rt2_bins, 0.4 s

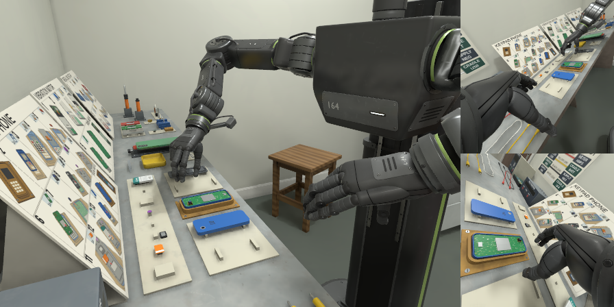R 453 -203 59, 19 14 -97, 81 55 23, 57, tips 13 7 105, 20 76 105, 5 77 105, -8 34 55, -18 32 50. L 388 199 136, -9 -41 -91, -76 62 -21, 81, tips 13 10 103, 18 -89 104, 3 -90 105, -11 -90 102, -24 -88 86. Base. Camera 704 434 353, -47 -81 -34, -86 51 -3

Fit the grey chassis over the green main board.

0 116 93 128 115 136 179 75 127 115 129 128 133 128 128 133 128 128 128 129 128 129 130 128 128 128 128 128 128 0 128 128 128 128 128 128 128 128 128 128 128 128 128 128 128 128 128 128
